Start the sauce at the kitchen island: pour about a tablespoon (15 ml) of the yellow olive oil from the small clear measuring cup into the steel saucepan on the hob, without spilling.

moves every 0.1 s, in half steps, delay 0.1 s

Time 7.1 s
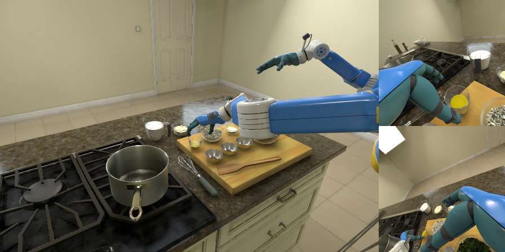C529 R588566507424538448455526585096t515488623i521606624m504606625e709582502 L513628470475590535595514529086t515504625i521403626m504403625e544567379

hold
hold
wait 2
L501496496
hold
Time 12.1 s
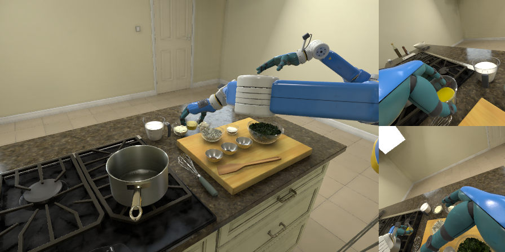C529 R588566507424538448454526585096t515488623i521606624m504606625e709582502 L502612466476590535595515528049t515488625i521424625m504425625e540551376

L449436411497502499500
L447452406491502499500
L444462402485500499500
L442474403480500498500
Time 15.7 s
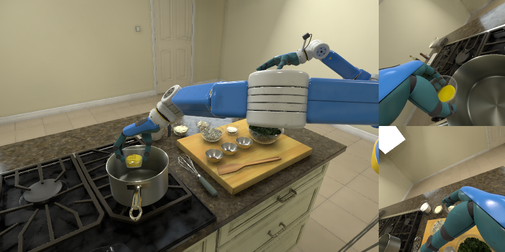C529 R588566506424538448455526585096t515488623i521606624m504606625e709582502 L458609393484598485597519516049t515488625i521424625m504425625e538540340

L505520509463500495500
L505514509463500497500t502488499i499506499
L504508507468500498500
L504504505472500496500
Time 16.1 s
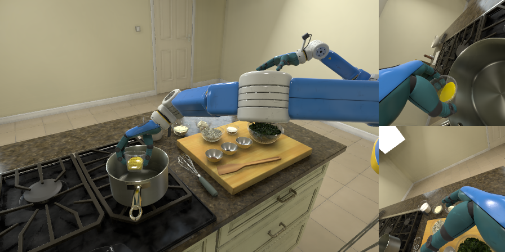C529 R588566506424538448455526585096t515488623i521606624m504606625e709582502 L458614394486590459597520511049t516488625i521424625m504425625e537544351

L503500503476500497500
L503496503480500498500
L503494501485500499500
L503494503489500499500
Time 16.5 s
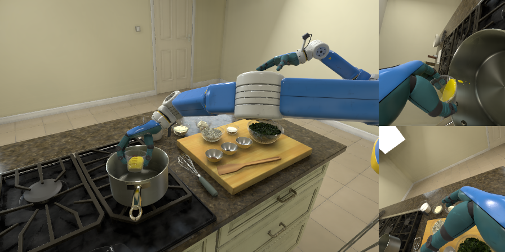C529 R588566506424538448455526585096t515488623i521606624m504606625e709582502 L458614395488583445598519508049t516488625i521424625m504425625e537546360

L503494501491500499500
L503494501491500499500
L502494499494500500500
L504494501496500501500
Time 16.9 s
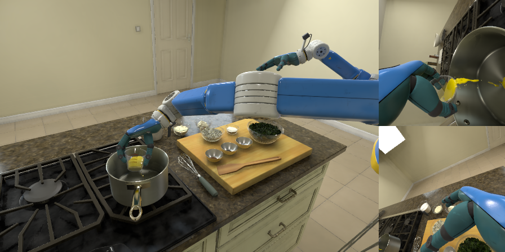C529 R588566506424538448455526585096t515488623i521606624m504606625e709582502 L458613395489579440598519507049t517488625i521424625m504425625e537547364

L504494499496500501500t500489499m501503499
hold
L502496499497500499500
hold
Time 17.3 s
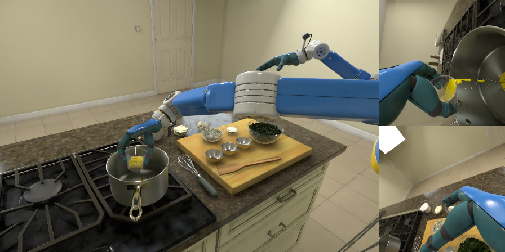C529 R588566506424538448455526585096t515488623i521606624m504606625e709582502 L458613395489578438598519506048t516488625i521424625m505425625e538548365

hold
L504496499498500501500
hold
hold
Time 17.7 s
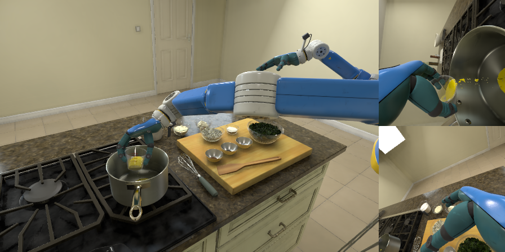C529 R588566506424538448455526585096t515488623i521606624m504606625e709582502 L458613395489577437598519506048t516488625i521424625m505425625e538548366

hold
hold
hold
Lt499489499
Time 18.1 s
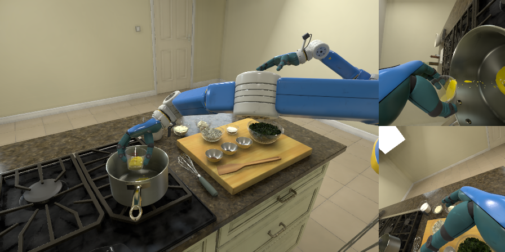C529 R588566506424538448455526585096t515488623i521606624m504606625e709582502 L458613395489577437598519506048t516488625i521424625m505425625e538548366

L503498497506500500500
L503500495515500501500
L503500491528500504500
L503498489535500506500
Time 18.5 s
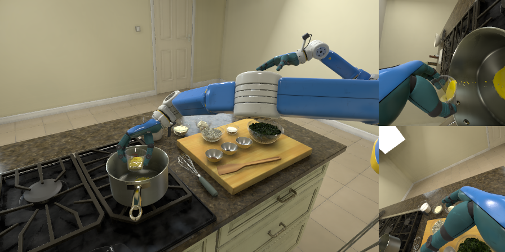C529 R588566506424538448455526585096t515488623i521606624m504606625e709582502 L458614395489581442598519507048t515488625i521424625m505425625e537547364

L504490486539500504500
L505484488539500504500
L503480491537500505500
L505480494533500504500
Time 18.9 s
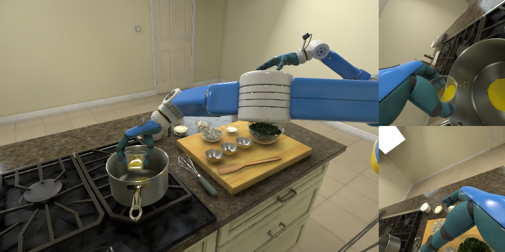C529 R588566506424538448454526585096t515488623i521606624m504606625e709582502 L459613394486592463597519512048t515488625i521424625m505425625e537543350

L503482497527500504500
L503486497518500503500
hold
hold
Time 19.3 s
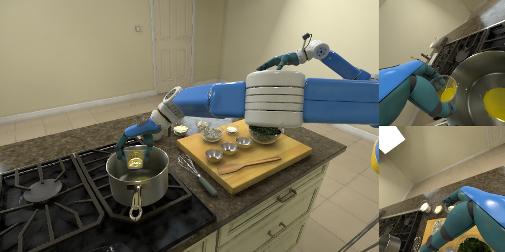C529 R588566506424538448455526585096t515488623i521606624m504606625e709582502 L459610394484597480597520515048t515488625i521424625m505425625e538541342

hold
L502496499500500500500
hold
hold
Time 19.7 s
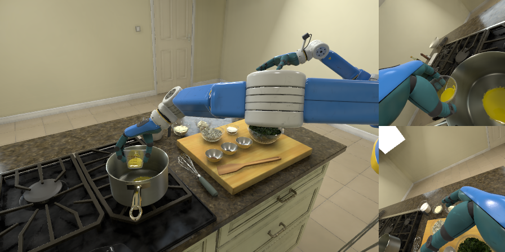C529 R588566506424538448455526585096t515488623i521606624m504606625e709582502 L458610394484597482597519516048t515488625i521424625m505425625e538541341

hold
hold
hold
hold
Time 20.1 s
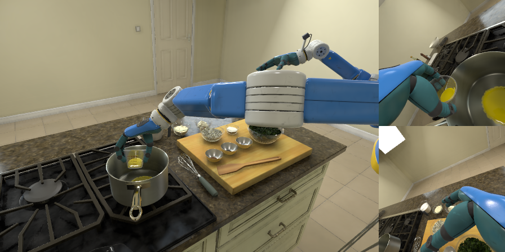C529 R588566506424538448455526585096t515488623i521606624m504606625e709582502 L458610394484597482597519516048t515488625i521424625m505425625e538541341

hold
hold
hold
L514486517506500500500
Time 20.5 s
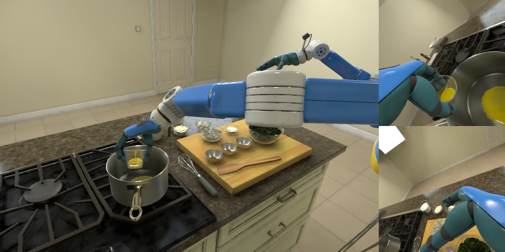C529 R588566506424538448455526585096t515488623i521606624m504606625e709582502 L458610394484597481597519516048t515488625i521424625m505425625e538541341

L527476538513500502500
L540468559520500502500
L551464574522500503500
L559462588527498504500e499486517
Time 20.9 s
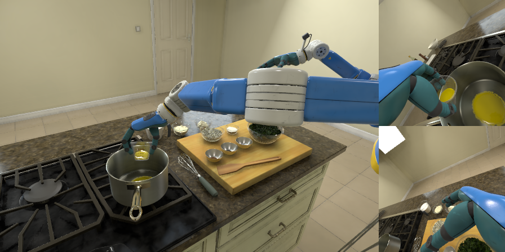C529 R588566506424538448455526585096t515488623i521606624m504606625e709582502 L464606403483598491597519517048t515488625i521424625m505425625e538539341

L561466594527498504500
L562472598527500504500t501489499i500505500m499503499
L562480598526500502500
L564488597526500502500
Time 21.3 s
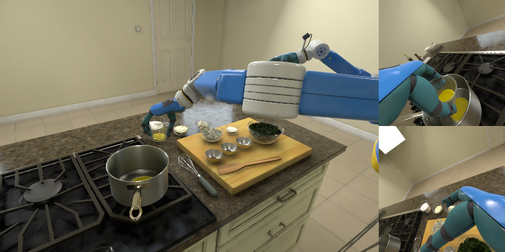C529 R588566506424538448455526585096t515488623i521606624m504606625e709582502 L474601420480598507596518521049t515488625i521424625m504425625e537537345

L564494597527500504500
L564504595527498504500
L562512596524498503500
L562524596521500502500
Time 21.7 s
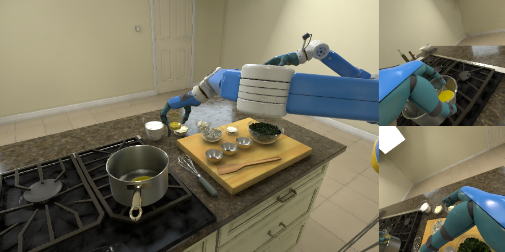C529 R588566506424538448455526585096t515488623i521606624m504606625e709582502 L488601443478594527595516525049t516488625i521424625m504425625e537540354

L559534594518500503500
L556548589
L551558582
L545570568501498502500
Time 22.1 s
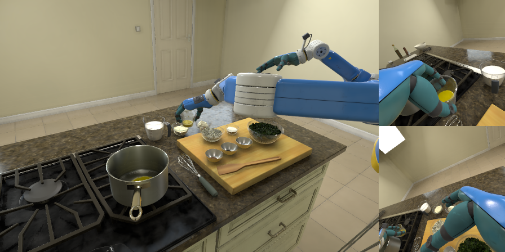C529 R588566506424538448455526585096t515488623i521606624m504606625e709582502 L500609462477591535595514527049t516488625i521424625m504425625e538548368

L536576556
L527576538
L519574527502500499500
L513572515
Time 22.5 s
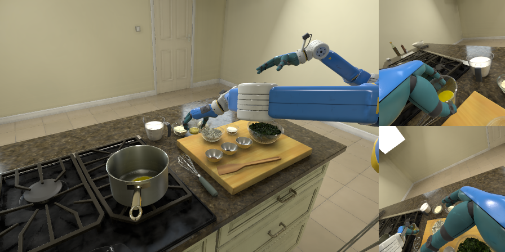C529 R588566507424538448455526585096t515488623i521606624m504606625e709582502 L506625473476591535595515528049t516488625i521424625m504425625e543558382

L509564510
L506558505
L503548501
L502540499
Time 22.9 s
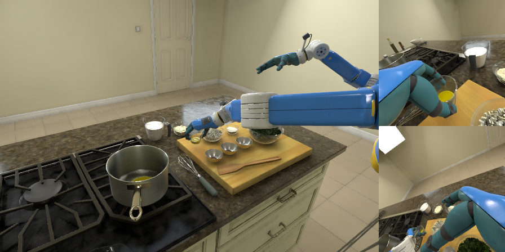C529 R588566506424538448455526585096t515488623i521606624m504606625e710582502 L508637476476590535595514528049t516488625i521424625m504425625e547566388

L501530497
L504520499
L501512496
L501506497
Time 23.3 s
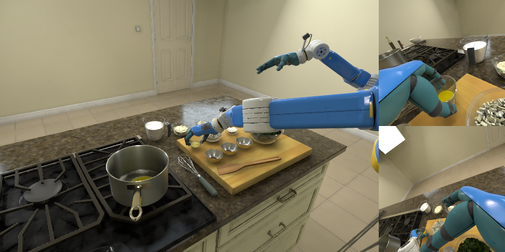C529 R588566506424538448455526585096t515488623i521606624m504606625e710582502 L508644476476590535595514528049t516488625i521424625m504425625e550570389

hold
hold
hold
hold
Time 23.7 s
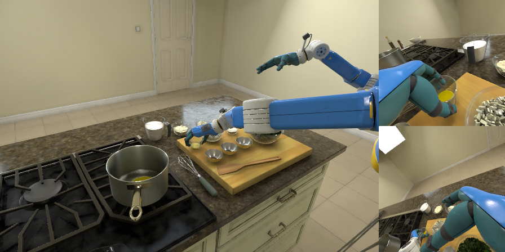C529 R588566506424538448455526585096t515488623i521606624m504606625e710582502 L508645476476590536595514528049t516488625i521424625m504425625e550571390

hold
L498496494
hold
hold
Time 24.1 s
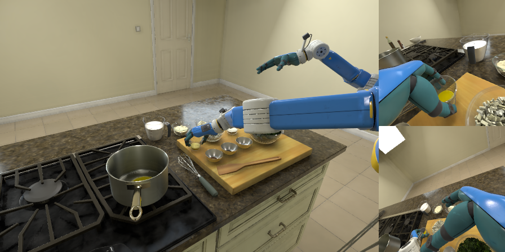C529 R588566506424538448455526585096t515488623i521606624m504606625e710582502 L507645476476590535595514528049t516488625i521424625m504425625e550571390

hold
Lt500494500i500503500m501502500
Lt500499500i500501500m500501500
Lt500502500i500498500m500498500
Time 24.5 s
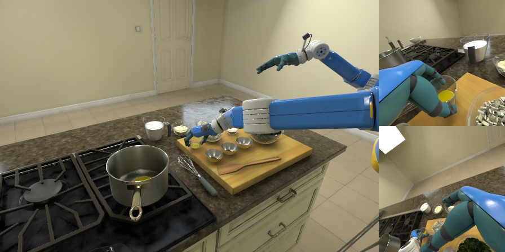C529 R588566506424538448455526585096t515488623i521606624m504606625e710582502 L507645476476590536595514528049t515488625i521423626m504425625e550571389

Lt500504500i500496500m500496500
Lt500508500i500489500m500488500
Lt500512499i500485499m500485500
Lt500506500i500489500
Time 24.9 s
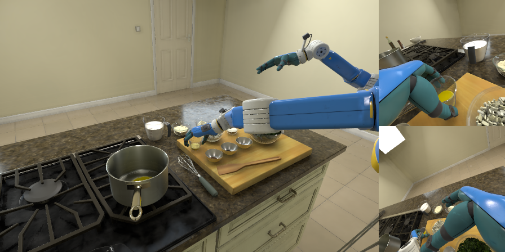C529 R588566506424538448455526585096t515488623i521606624m504606625e709582502 L507645476476590536595514528064t515495625i521415626m504417625e550571389

Lt500502500i500495500
L501498496
Li500501500
L501492496t500505500i500496500m500494501
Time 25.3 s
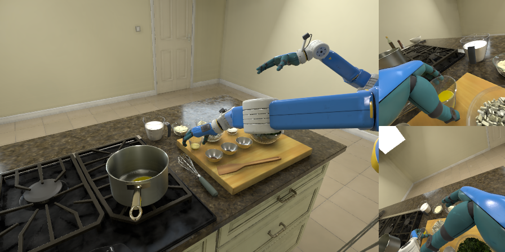C529 R588566506424538448455526585096t515488623i521606624m504606625e709582502 L507645475476590536595514528077t515499624i521407625m504408625e550571389

L501482491
L504466486
L506452479500498500500
L511436475
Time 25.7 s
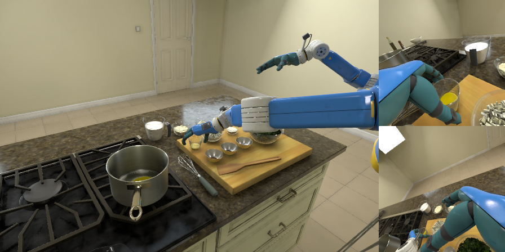C529 R588566507424538448455526585096t515488623i521606624m504606625e709582502 L508642474476590536595514528086t515504624i521403625m504403626e548569388

L514420472
L517408474
L519404473
L519404475
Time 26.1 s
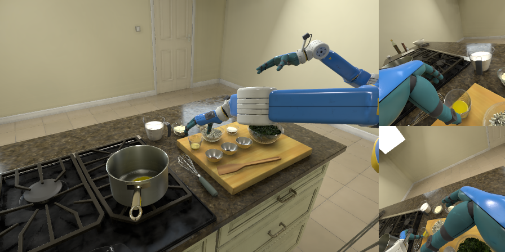C529 R588566506424538448454526585096t515488623i521606624m504606625e710582502 L510628470476590536595514529087t515504624i521403625m504403626e543560381

L519412479
L516426484
L513442488
L508460491
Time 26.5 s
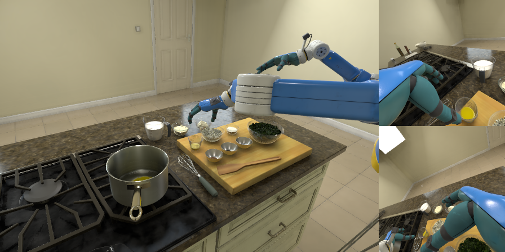C529 R588566506424538448454526585096t515488623i521606624m504606625e710582502 L514609465476590536595514529087t515504624i521403625m504403626e540550375

L505478494
hold
hold
hold
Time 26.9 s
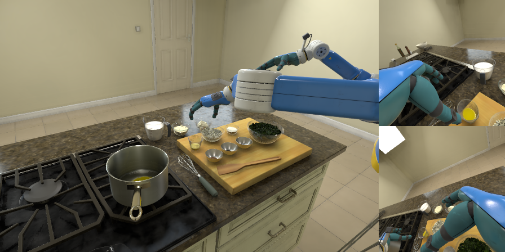C529 R588566506424538448455526585096t515488623i521606624m504606625e709582502 L515606465476590535595514529087t515504624i521403625m504403626e539547374

hold
hold
hold
hold
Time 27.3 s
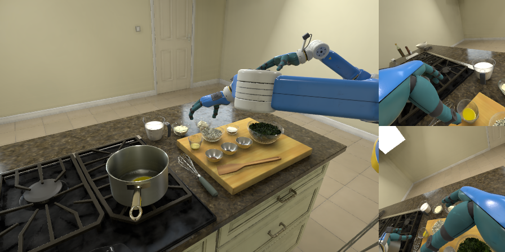C529 R588566506424538448455526585096t515488623i521606624m504606625e709582502 L515606465476590535595514529087t515504624i521403625m504403626e540547374

hold
hold
hold
hold
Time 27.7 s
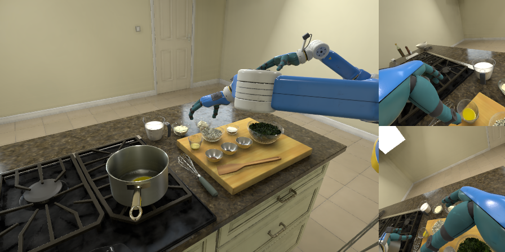C529 R588566506424538448455526585096t515488623i521606624m504606625e709582502 L515606465476590535595514529087t515504624i521403625m504403626e539547374

hold
hold
hold
hold
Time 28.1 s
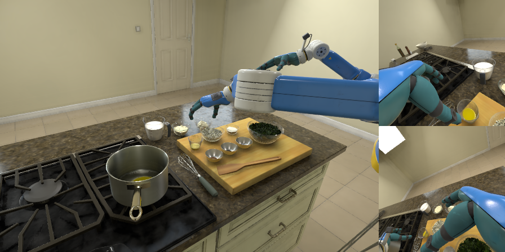C529 R588566506424538448455526585096t515488623i521606624m504606625e709582502 L515606465476590535595514529087t515504624i521403625m504403626e539547374

done
